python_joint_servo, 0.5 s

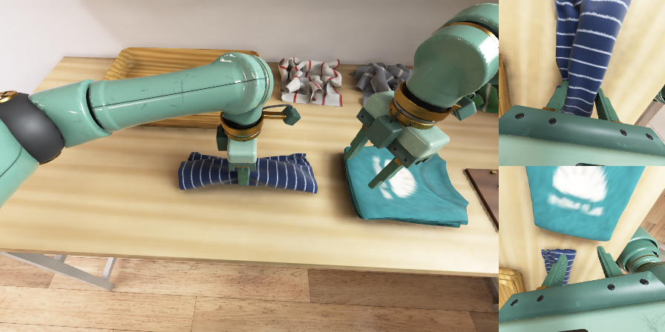R joints 127 48 -119 118 -96 78 -78, 454 -187 884, -6 16 -98, -89 -46 -3, 56. L joints 87 17 -82 97 114 -117 30, 485 30 818, -1 0 -100, -100 -4 1, 48. Torso joints 215. Base. Head 3 54. Camera 195 3 1237, 58 3 -81, 5 -100 0
right.servo_j([2.221, 0.845, -2.078, 2.057, -1.672, 1.366, -1.363])
right.gripper.move(0.056)
left.servo_j([1.524, 0.299, -1.427, 1.700, 1.993, -2.041, 0.522])
left.gripper.move(0.048)
torso.move(0.215)
base.move(0.000, 0.000, 0.000)
head.move(0.050, 0.950)

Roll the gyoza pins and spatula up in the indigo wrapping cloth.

right.servo_j([2.066, 0.794, -1.971, 2.000, -1.623, 1.185, -1.018])
right.gripper.move(0.070)
left.servo_j([1.501, 0.296, -1.411, 1.698, 1.982, -2.058, 0.527])
left.gripper.move(0.045)
